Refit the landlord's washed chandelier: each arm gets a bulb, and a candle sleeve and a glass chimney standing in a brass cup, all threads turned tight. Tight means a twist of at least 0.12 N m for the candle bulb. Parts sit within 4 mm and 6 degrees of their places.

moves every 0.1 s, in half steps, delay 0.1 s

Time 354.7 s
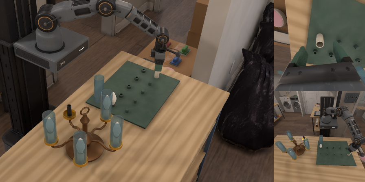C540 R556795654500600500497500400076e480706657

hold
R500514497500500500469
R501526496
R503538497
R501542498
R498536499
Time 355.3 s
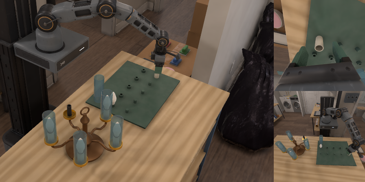C540 R556801654500600500497500400064e482712657

R500524500
hold
R500504500
hold
hold
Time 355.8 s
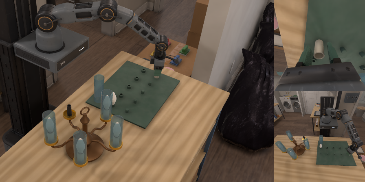C540 R556806654500600500497500400045e483714657

R500498500500500500476
hold
hold
hold
hold
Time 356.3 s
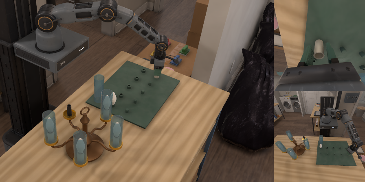C540 R556806654500600500497500400034e483714657

hold
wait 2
R500498500500500500495
R500482500
R498462499
R495440496
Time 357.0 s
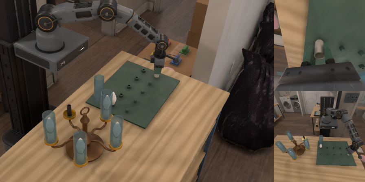C540 R556802653500600500497500400026e482711657

R488428489500502500500
R470428471500506500500
R454434452500510500500
R441444440499512502500
R433452433499514502500
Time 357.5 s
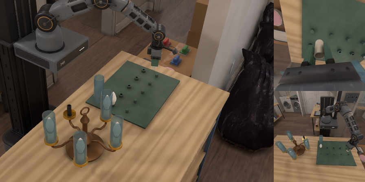C540 R546783644501600500490500401026e473691653

R430458431502516501500
R430464428502518501500
R429468427499520502500
R429470427499520502500
R426472427499520502500
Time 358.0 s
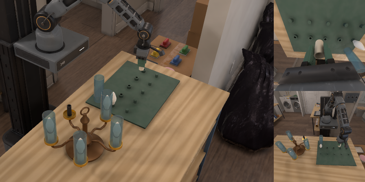C540 R528774627501600500475500403026e461678646

R427474425500522500500
R427474425500524500500
R427476425500524503500
R426478424500524503500
R426478424500526500500
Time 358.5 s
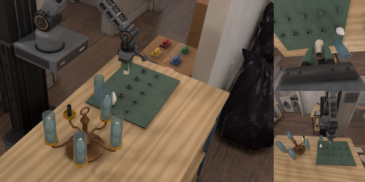C540 R506766605500600500453500412026e445667638

R426480424500526500500
R426480424499526502500
R427482425499528502500
R426482424499528502500
R426484424499528502500
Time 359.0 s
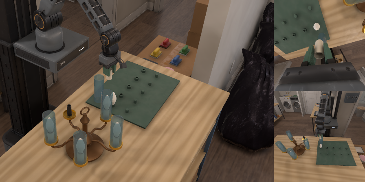C540 R487761586501600500433501425026e436664634

R426486424500528500500
R426488424500528500500
R424488423499528502500
R424492423499528502500
R426498424499528502500
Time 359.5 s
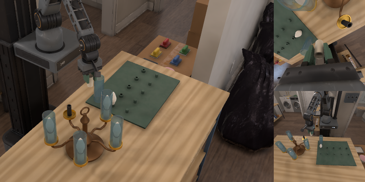C540 R464757564501600500415501448026e426664626

R427508425500526500500
R433516431500522500500
R445526444499518502500
R461536460499512502500
R479540479499506502500
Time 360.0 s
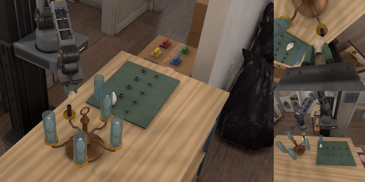C540 R447763548500600500406500465026e422669616

R492534491
R498520499500502500500
hold
hold
hold
hold
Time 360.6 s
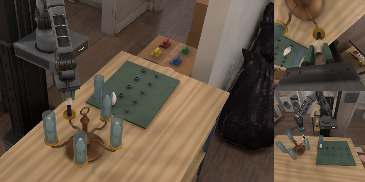C540 R446768546500600500406500467026e423671613

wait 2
R502502501
R503506500
R501510498
R501512498
R500512500
R502510501
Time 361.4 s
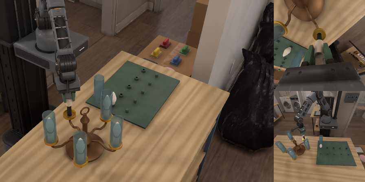C540 R446770546500600500406500467026e423672612

R502510501
R500510500
R500510500
R500510500
hold
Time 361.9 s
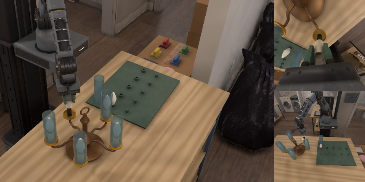C540 R446773546500600500406500467026e424673611

R500502500
hold
hold
R500516500
R500536500
R501548498
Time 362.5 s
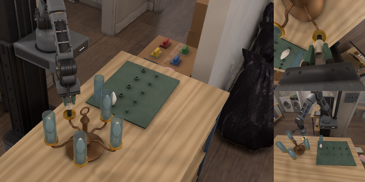C540 R446777546500600500406500467026e425675609

R500550500
R500538500
R500524500
R500512500
hold
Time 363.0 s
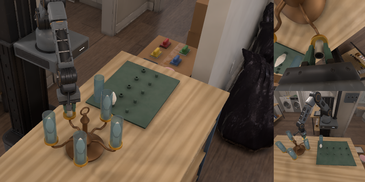C540 R446786546500600500406500467026e426679605

hold
R500500500
hold
hold
hold
R500500500500500500520
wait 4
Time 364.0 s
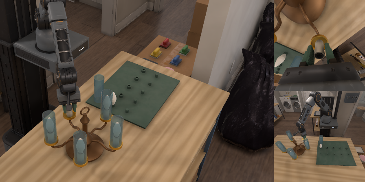C540 R446786546500600500406500467041e426679605

hold
hold
hold
R500484500500500500507
R500466500
R502446501
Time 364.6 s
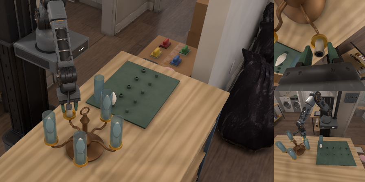C540 R446783546500600500406500467046e426678606

R506436505
R522442517500498500500
R539456532500496500500
R557472547500494500500
R570484559500492500500
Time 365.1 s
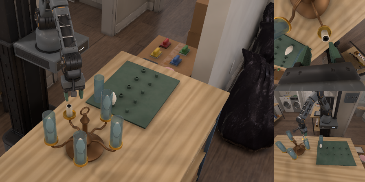C540 R455769553500600499407500464053e426670616

R576496565502490501500
R576504565502490501500
R576510565501490498500
R578514563501490498500
R576520565501490498500
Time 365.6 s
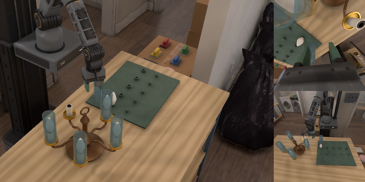C540 R476770571500600500410500456053e435669624

R575524563500492500500
R569532558500492500500
R561540551501492498500
R545546537501494498500
R528548522
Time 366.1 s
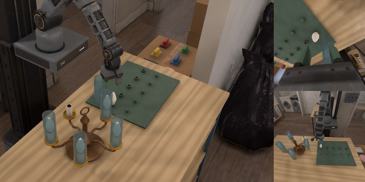C540 R494780585499600500414500449053e446673626

R513544509
R503534503
R500518500
hold
hold
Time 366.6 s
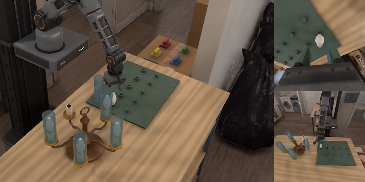C540 R496787586500600500414500449053e450677624

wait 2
R496520502
R493542502
R496560502
R500566500
R500554500
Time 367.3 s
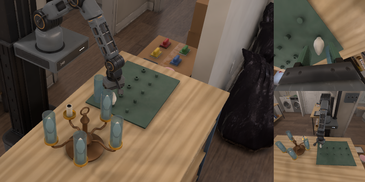C540 R495799587500600500414500449053e454683621

R500538500
R500518500
hold
hold
hold
R500500500500498500475
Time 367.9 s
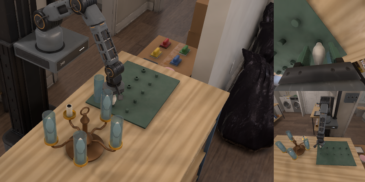C540 R495804587500600500414500449053e456686619

hold
hold
hold
hold
hold
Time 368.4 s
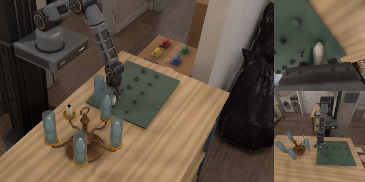C540 R495804587500600500415500448033e456686619

R500496500
R500478500
R498454499
R495428496500492500500
R488412492500484500500
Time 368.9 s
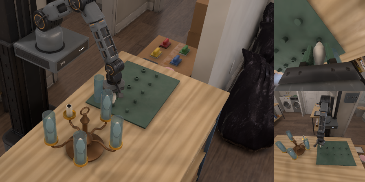C540 R495797587500600500415500447032e452680622

R481418486500472500500
R477432480500464500500
R476448479500460500500
R476458479499460502500
R474466478500460503500
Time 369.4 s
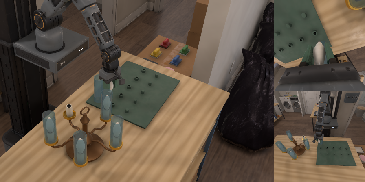C540 R490779583501600500432501426032e443672626

R474470478502460501500
R474474478500460500500
R476476479499460502500
R476478479499460502500
R476478479500460500500
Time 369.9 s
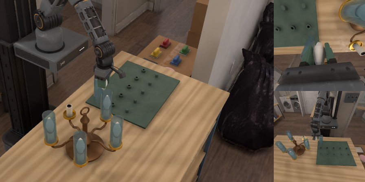C540 R482770576500600500469500405032e437668626

R474482478500460500500
R476482479500460500500
R476482479500460500500
R476484479500460500500
R474486478500462500500
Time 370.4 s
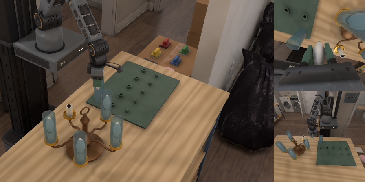C540 R476765571500600500504500400032e433667626

R474486478499460502500
R475486480499460502500
R475488480500460500500
R476488479500460500500
R476488479500460500500
